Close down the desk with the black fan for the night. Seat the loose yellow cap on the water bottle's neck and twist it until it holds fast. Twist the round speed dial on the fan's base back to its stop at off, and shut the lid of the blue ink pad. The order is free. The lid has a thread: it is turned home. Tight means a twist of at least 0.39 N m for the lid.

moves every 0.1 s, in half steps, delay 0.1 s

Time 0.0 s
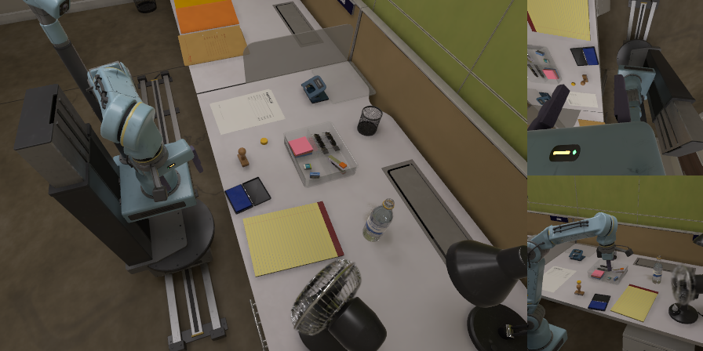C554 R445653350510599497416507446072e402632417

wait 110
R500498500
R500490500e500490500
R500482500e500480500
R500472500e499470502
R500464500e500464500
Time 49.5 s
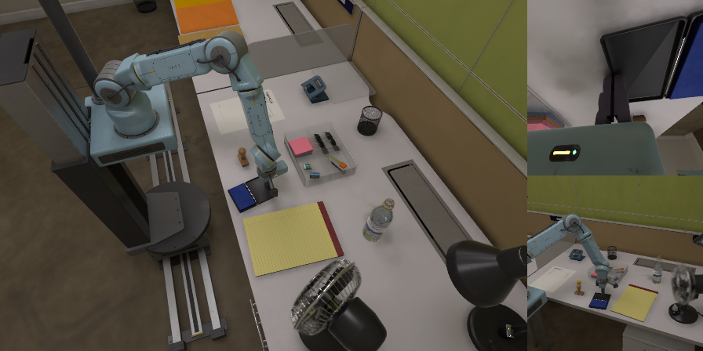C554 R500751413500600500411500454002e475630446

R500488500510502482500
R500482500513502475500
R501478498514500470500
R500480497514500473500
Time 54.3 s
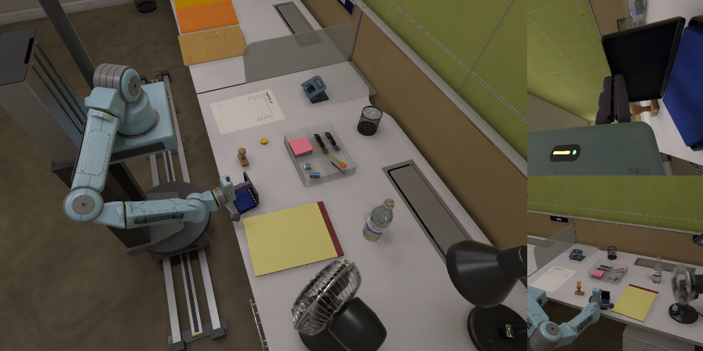C554 R485733406589498546502600501002e368699365

hold
hold
hold
hold
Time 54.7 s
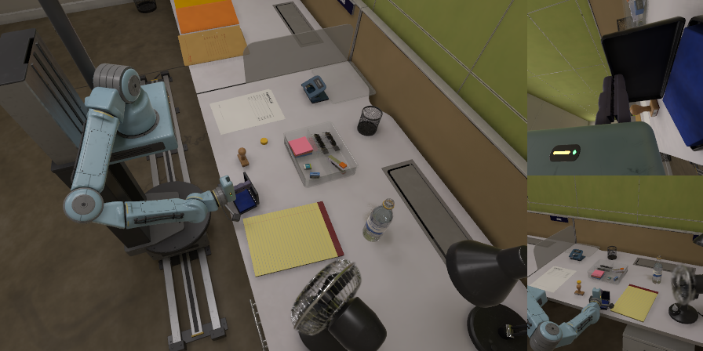C554 R485733406589498546502600501002e368699365

hold
hold
hold
hold
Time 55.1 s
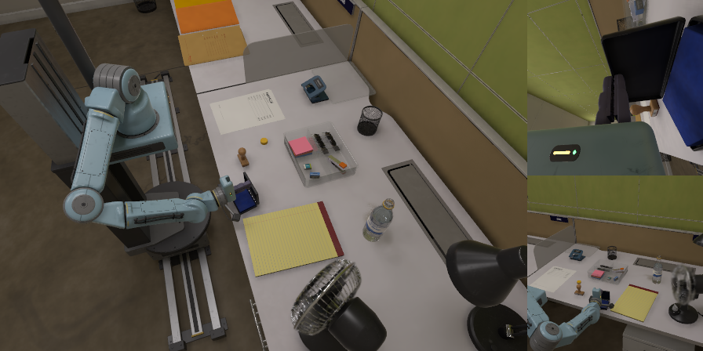C554 R485733406589498546502600501002e368699365

hold
hold
hold
hold
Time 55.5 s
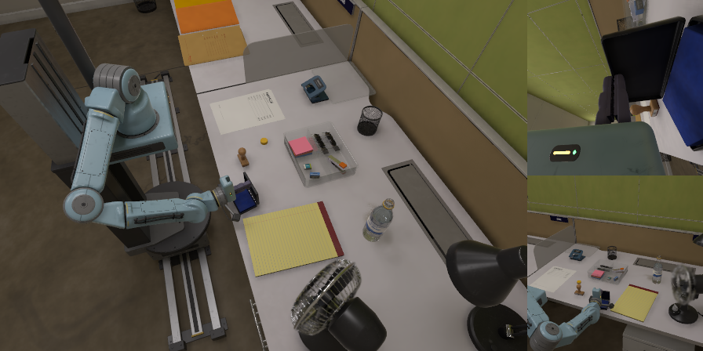C554 R485733406589498546502600501002e368699365

hold
hold
hold
hold
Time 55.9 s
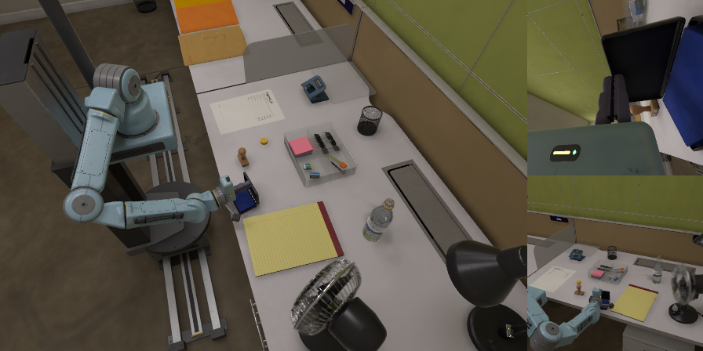C554 R485733406589498546502600501002e368699365

hold
hold
hold
hold
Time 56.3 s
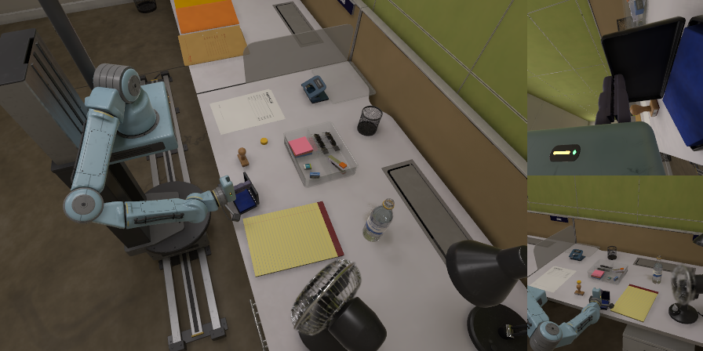C554 R485733406589498546502600501002e368699365

hold
hold
hold
hold
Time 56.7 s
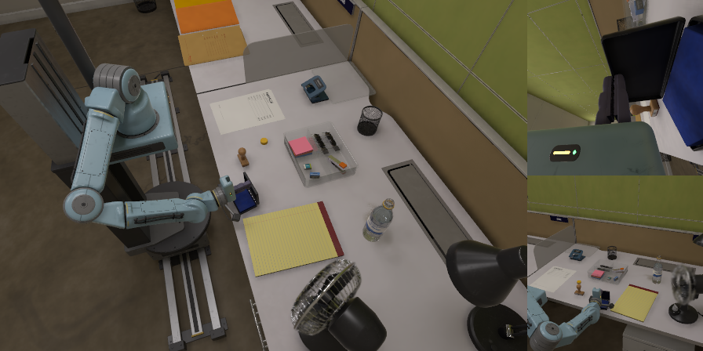C554 R485733406589498546502600501002e368699365

hold
hold
hold
hold
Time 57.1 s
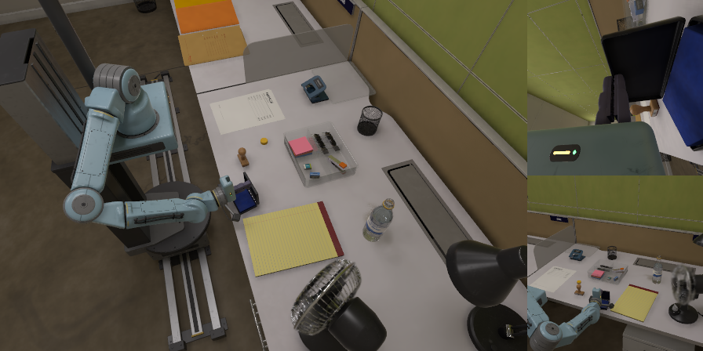C554 R485733406589498546502600501002e368699365

hold
hold
hold
hold
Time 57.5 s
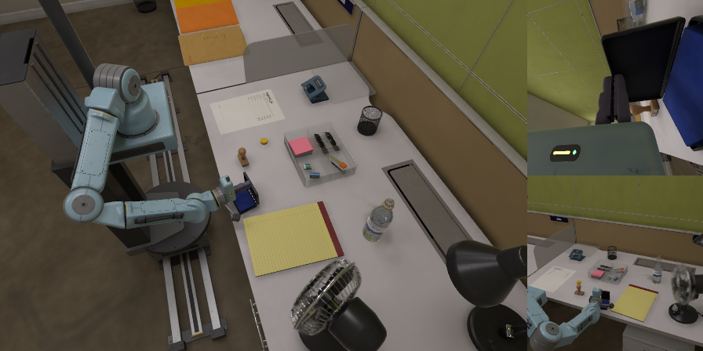C554 R485733406589498546502600501002e368699365

hold
hold
hold
hold
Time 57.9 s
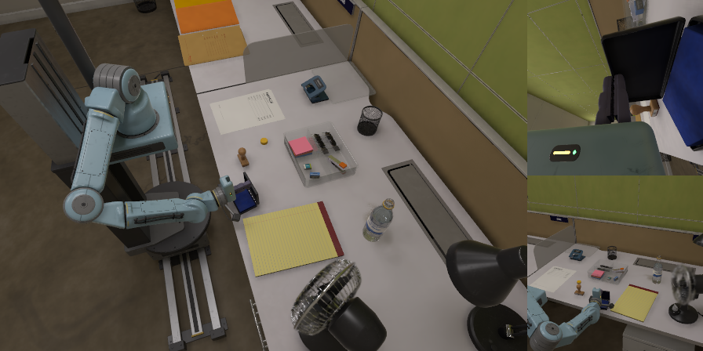C554 R485733406589498546502600501002e368699365

hold
hold
hold
hold
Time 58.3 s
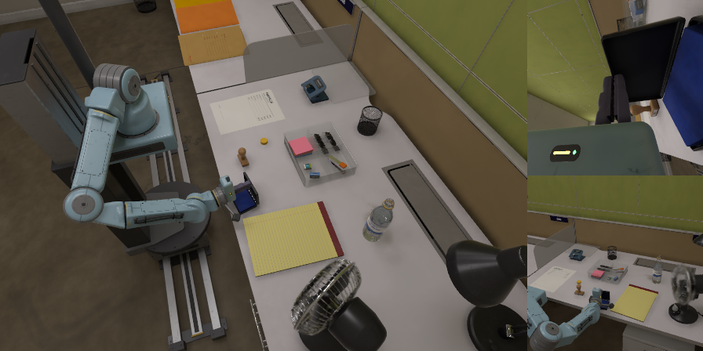C554 R485733406589498546502600501002e368699365

hold
hold
hold
hold
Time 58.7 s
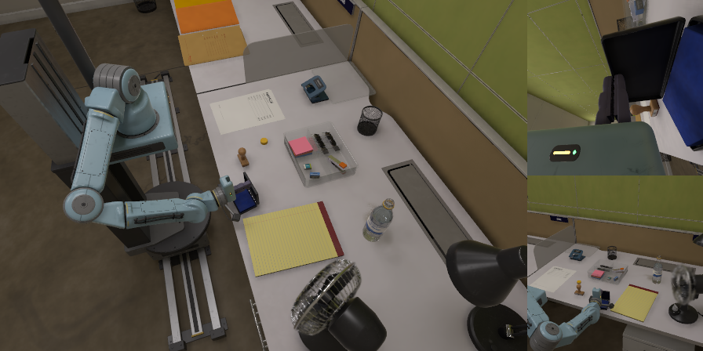C554 R485733406589498546502600501002e368699365

hold
hold
hold
hold
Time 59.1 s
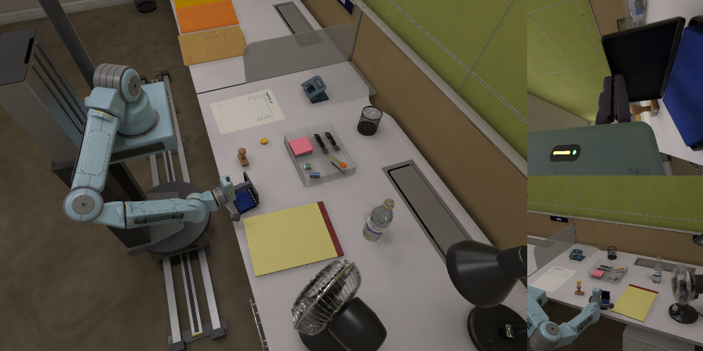C554 R485733406589498546502600501002e368699365

hold
hold
hold
hold
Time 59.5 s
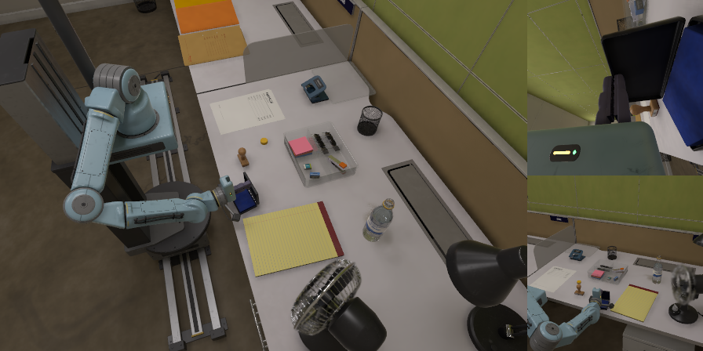C554 R485733406589498546502600501002e368699365

hold
R500504500
R500508500
R500510500
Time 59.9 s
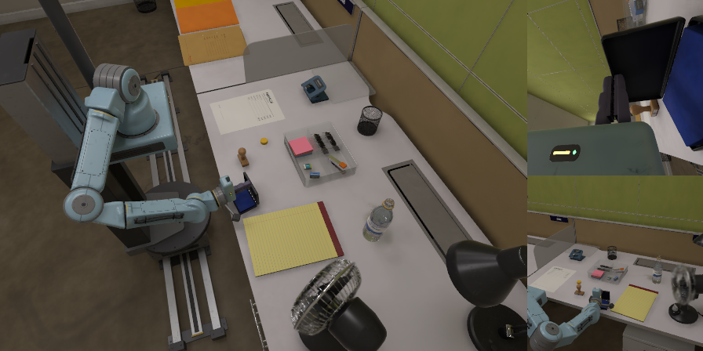C554 R485733406589498546501600501002e368699365

R500510500
hold
hold
hold
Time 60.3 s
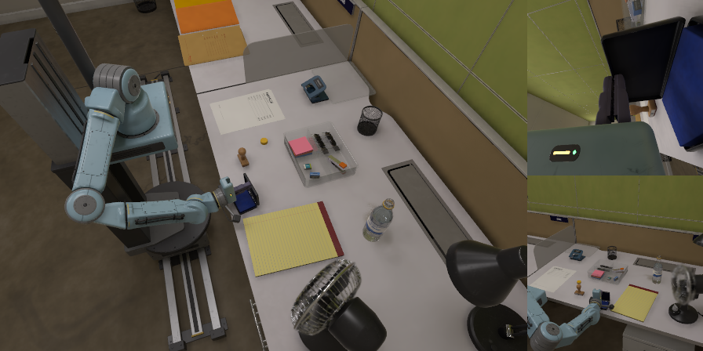C554 R485735406589498546502600502001e368699365

hold
hold
hold
hold
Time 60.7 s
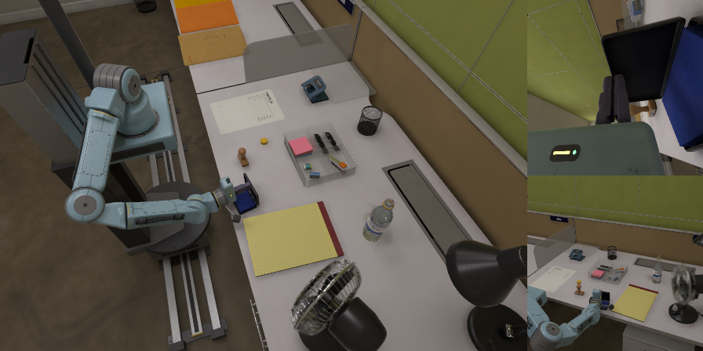C554 R485735406589498546502600502001e368699365

hold
hold
hold
hold
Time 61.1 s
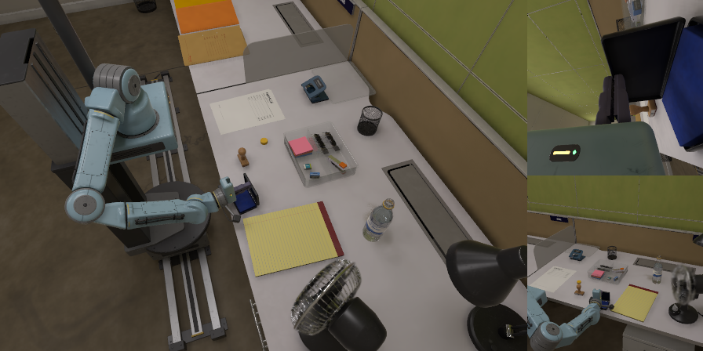C554 R485735406589498546502600502001e368699365

hold
R502504501497500500511
hold
R500502500
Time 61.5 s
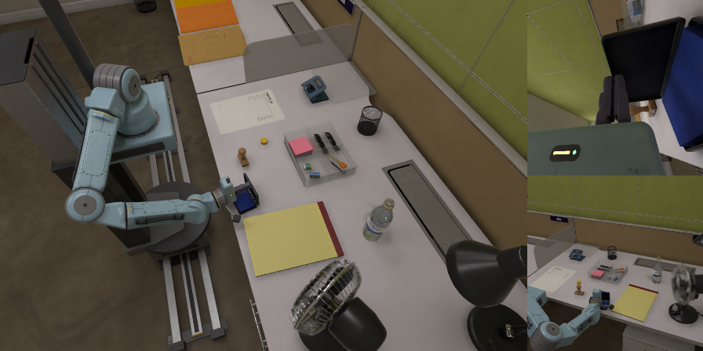C554 R485735406589498546502600501004e368700365

R498498499500500500500
hold
R500500500
R497502500
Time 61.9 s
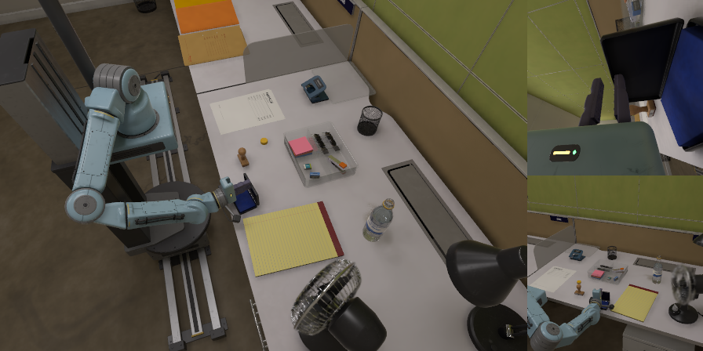C554 R485735406589498546502600501017e368699365

R491502498
R485500493499500502500
R480496489496500507500
R482492490494500513500
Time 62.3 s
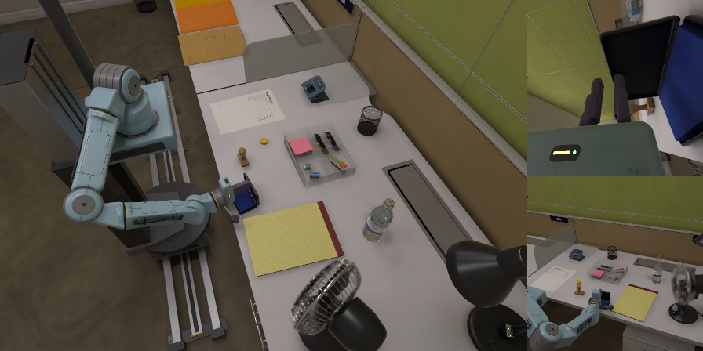C554 R484735405589499546501600500017e367698365

R489494494
R497498497
hold
hold
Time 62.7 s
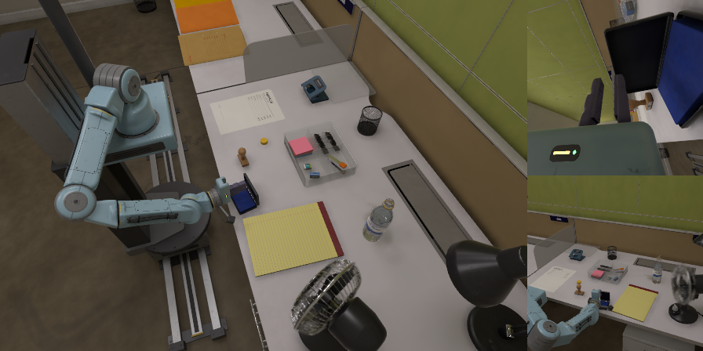C554 R481734404589505546495600498017e365693364

hold
hold
hold
hold
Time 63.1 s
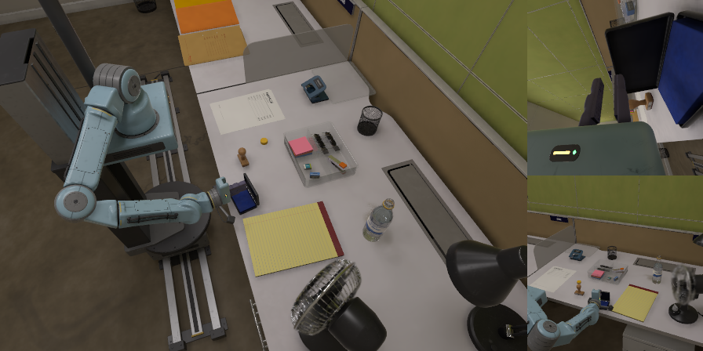C554 R481734404589505546495600498017e365693364

hold
hold
hold
hold
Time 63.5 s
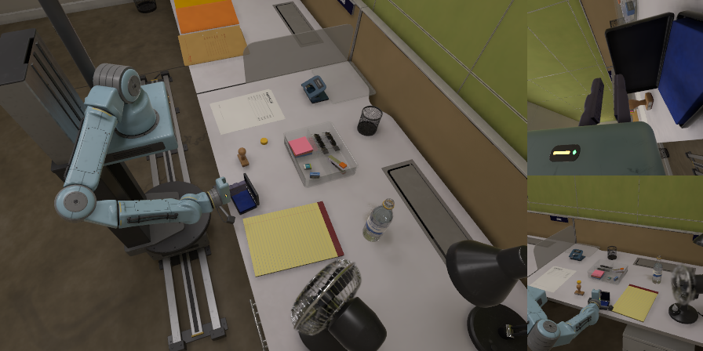C554 R481734404589505546495600498017e365693364

R498484499493500515500
R500466500486500527500
R509462508483500533500
R523470513483500533500
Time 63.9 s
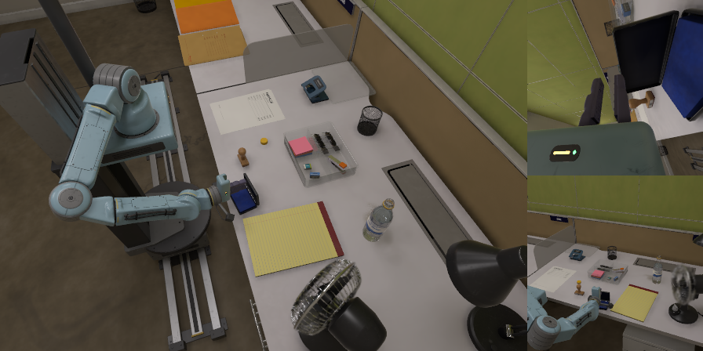C554 R481730403588516545486599493017e366684361

R537482521483500533500
R545496524483500533500
R543514523485500531500
R534528518486500530500
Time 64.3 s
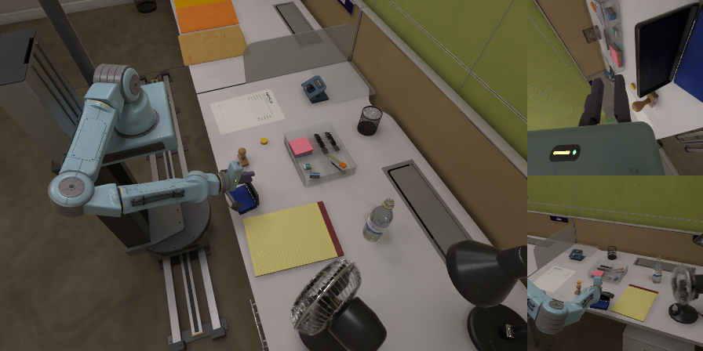C554 R488727407580543541462590480017e377671359

R518534510487500525500
R500534500488500521500
R473526486493502515500
R455518476496500507500
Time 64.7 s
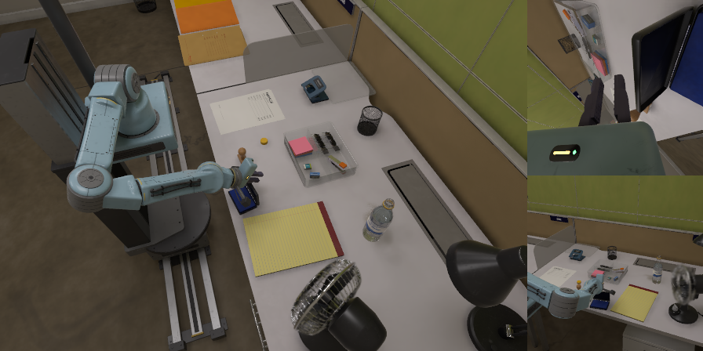C554 R492733409570561536446579472017e390665359

R451510475
R454510477
R458518481
R463524479
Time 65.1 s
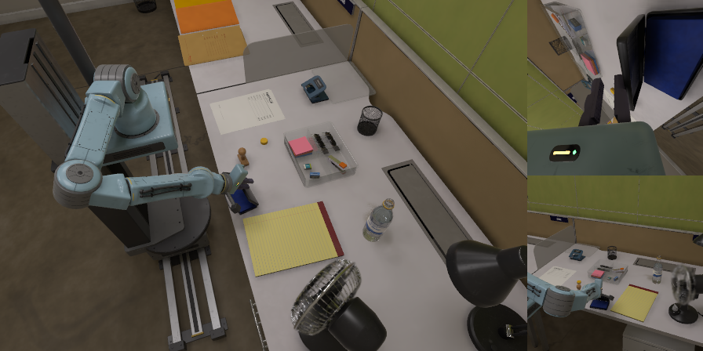C554 R482736404568564535443577470017e384660359

R469530485
R475534487
R482534490
R488530493
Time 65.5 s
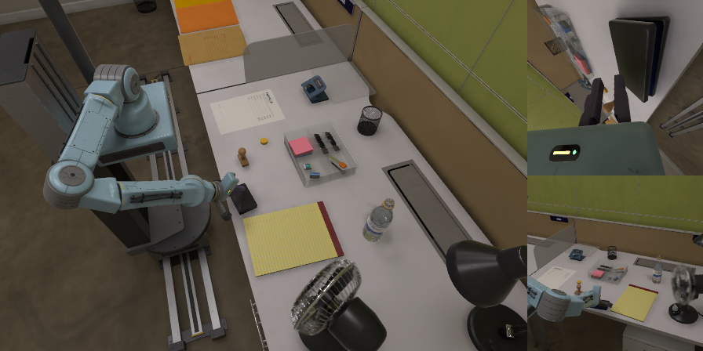C554 R475742401568564535443577471017e378662358

R494522498
R497516497
R498510499
hold
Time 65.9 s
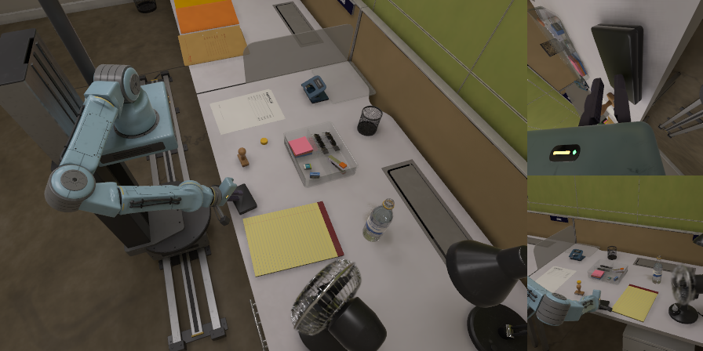C554 R474747400568564535443577471017e378665358

R500502500
hold
hold
hold
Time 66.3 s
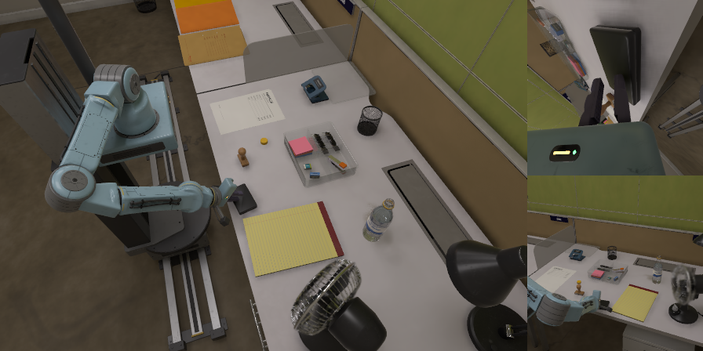C554 R474748400568564535443577470017e378665358

hold
hold
hold
hold
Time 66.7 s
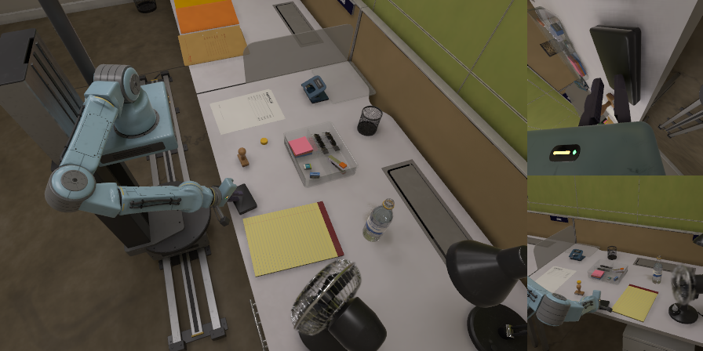C554 R474748400568564535443577470017e378665358

hold
hold
hold
hold
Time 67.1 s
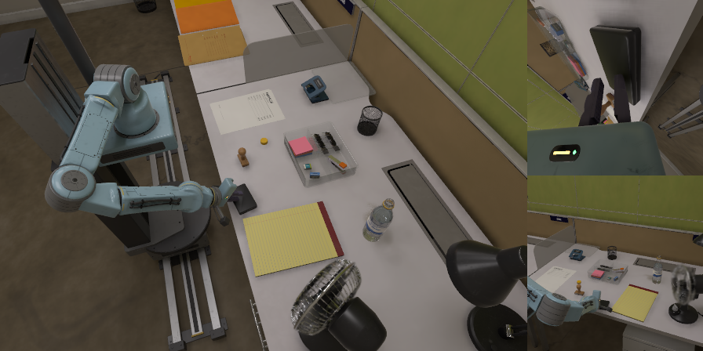C554 R474748400568564535443577470017e378665358

hold
hold
hold
hold
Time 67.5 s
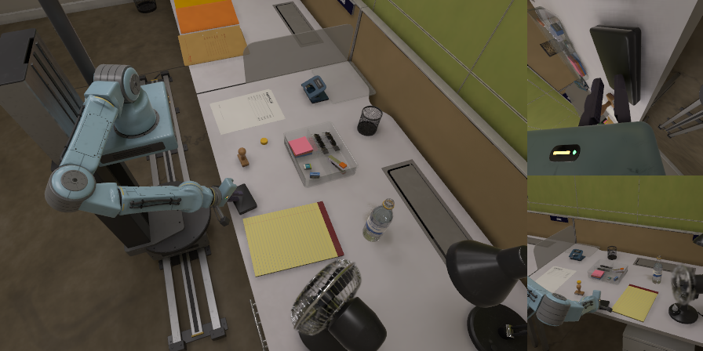C554 R474748400568564535443577470017e378665358

hold
R500486500499500502528
R500466503
R502436507499498502500
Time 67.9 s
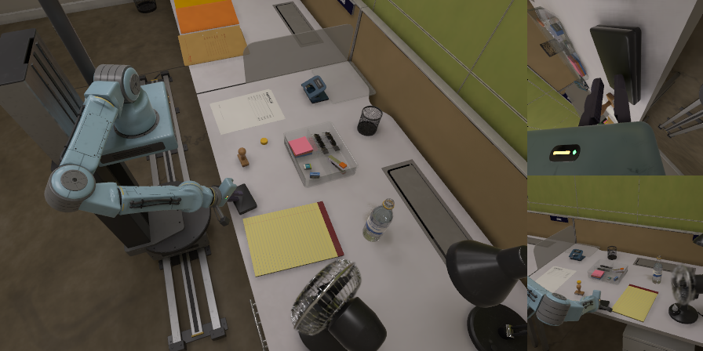C554 R474747400568564535443577470018e378664358

R506418515495496503500
R515420538484488507500e539408512
R522436562473478511500
R531452582464470515500
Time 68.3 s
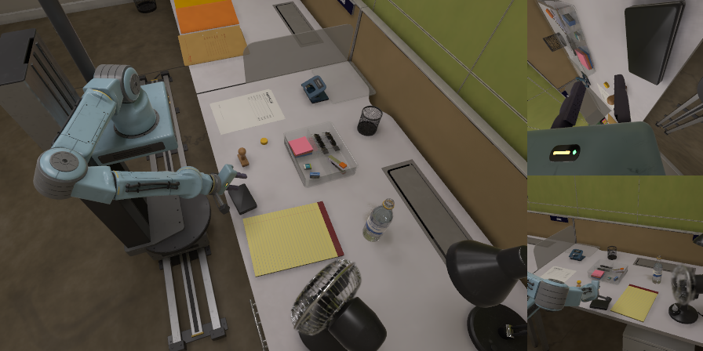C554 R475731404565568534442573463045e381648360

R533466592459466518500
R535478596461464519500e647412561
R535484596462462521500e642426573
R531494591467460522500e636440584
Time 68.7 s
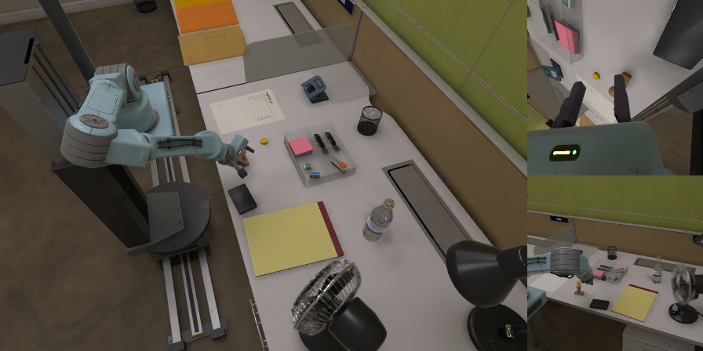C554 R482723422548584526448551432045e408628369

R531502591468460523500e635444601
R531512588471462523500e629456611
R530518589474460525500e618480608
R531524588477458525500e608506599
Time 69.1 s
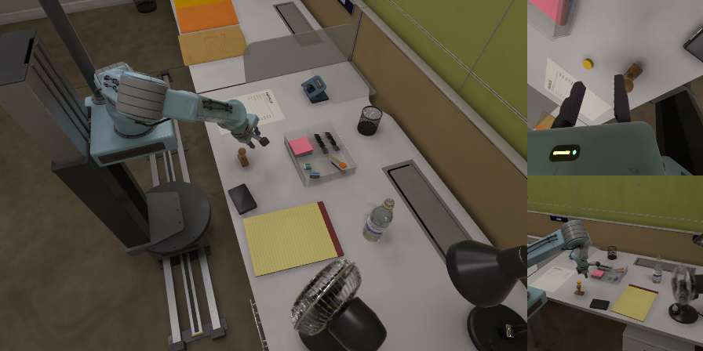C554 R489723441526595515466524409045e437617390

R530536589478456526500e603530595
R526552578481462523500e592548586
R520568558486472517500e576562568
R512572533491484511500e555562543
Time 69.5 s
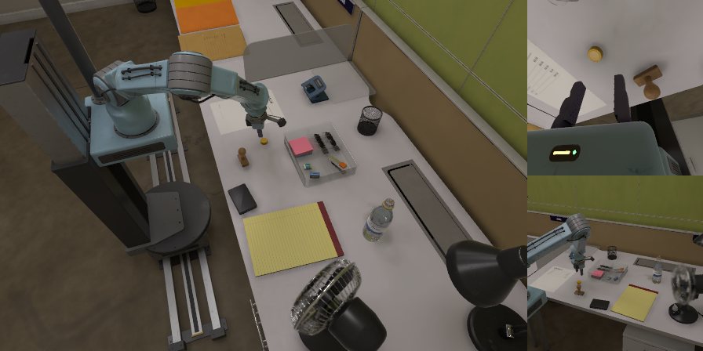C554 R495731460505600504493504400045e459622411

R505558512
R502536504
R500516500
hold
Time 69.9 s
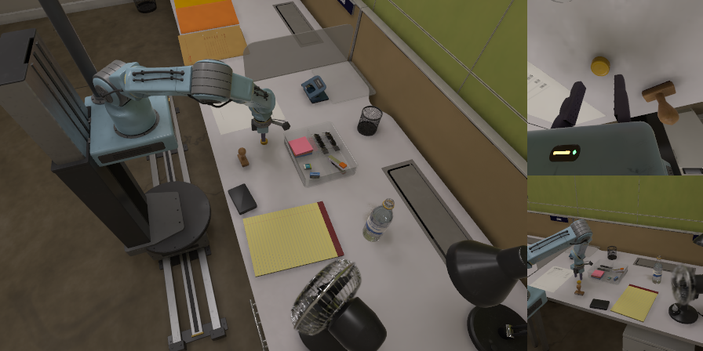C554 R497744464500600500500500400045e467632417

hold
hold
hold
hold
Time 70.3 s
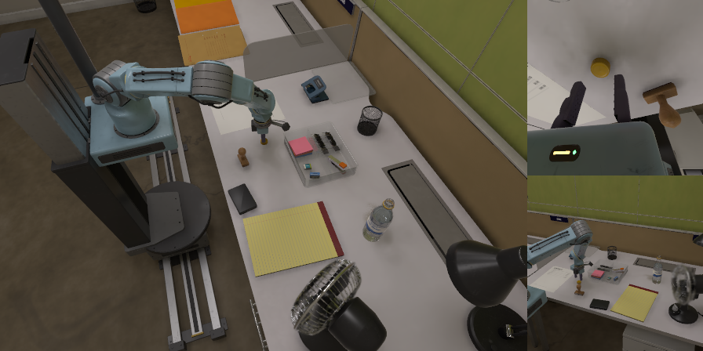C554 R497744464500600500500500400045e467633417

hold
hold
hold
hold
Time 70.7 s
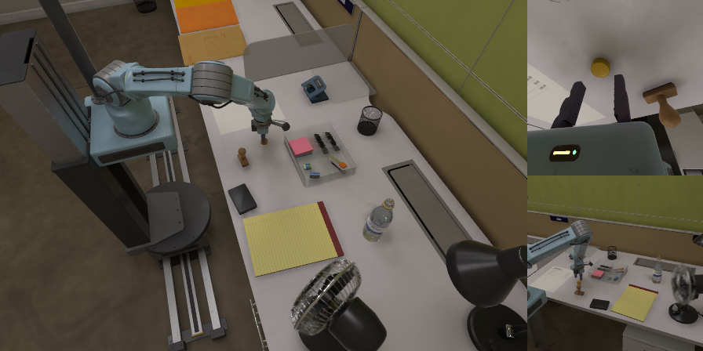C554 R497744464500600500500500400045e467633417

hold
hold
hold
hold
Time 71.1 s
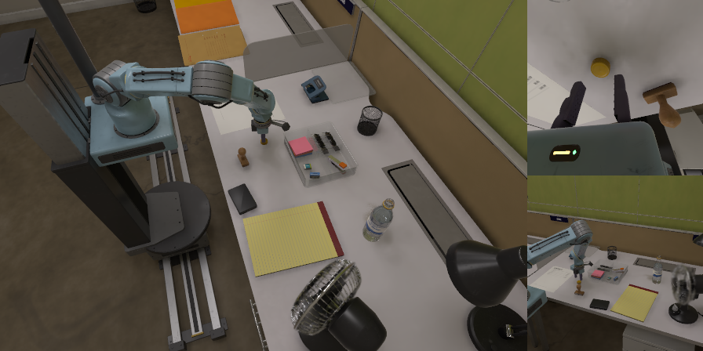C554 R497744464500600500500500400045e467633417

hold
hold
hold
hold
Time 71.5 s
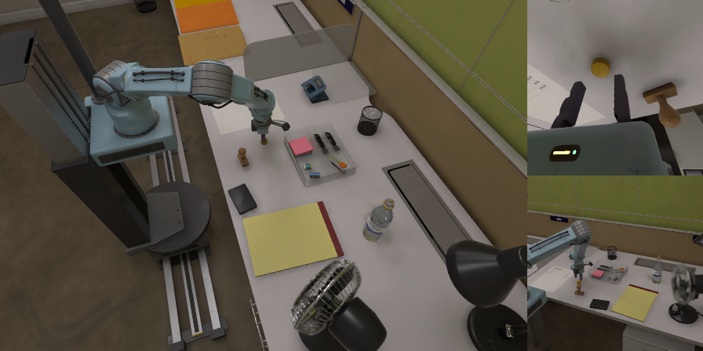C554 R497744464500600500500500400045e467633417

hold
hold
hold
hold
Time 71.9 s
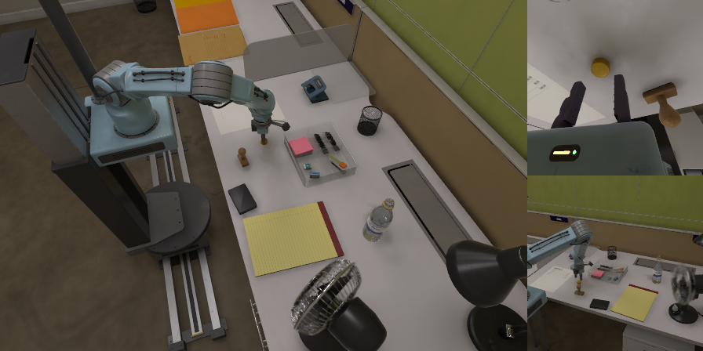C554 R497744464500600500500500400045e467633417

hold
hold
hold
hold
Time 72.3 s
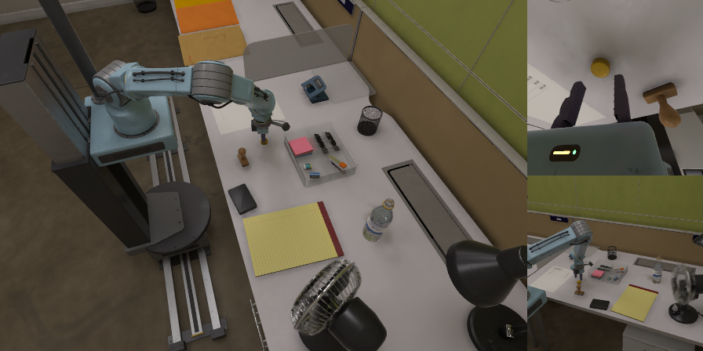C554 R497744464500600500500500400045e467633417

hold
hold
hold
hold
